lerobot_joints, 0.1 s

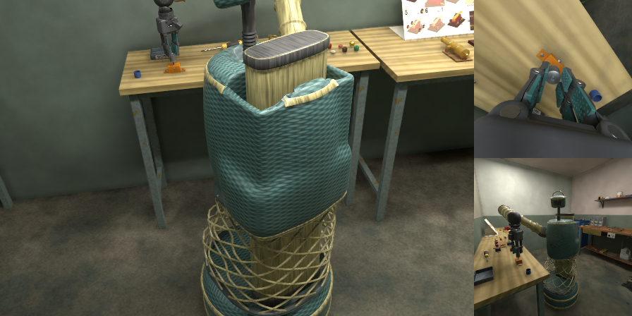R joints 129 29 67 105 121 80 68, 671 -23 945, 1 0 -100, 2 100 0, 24. Torso joints 408. Base. Camera -1001 741 1631, 69 -44 -57, -57 -82 -6
{"j1.pos": 128.6, "j2.pos": 29.1, "j3.pos": 66.8, "j4.pos": 105.0, "j5.pos": 121.2, "j6.pos": 80.1, "j7.pos": 67.6, "grip.pos": 21, "t1.pos": 408.4, "forward.pos": 0.0, "left.pos": 0.0, "turn_left.pos": 0.0}

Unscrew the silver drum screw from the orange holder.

{"j1.pos": 124.8, "j2.pos": 30.3, "j3.pos": 71.4, "j4.pos": 104.9, "j5.pos": 118.8, "j6.pos": 83.3, "j7.pos": 41.9, "grip.pos": 13, "t1.pos": 407.9, "forward.pos": 0.0, "left.pos": 0.0, "turn_left.pos": 0.0}
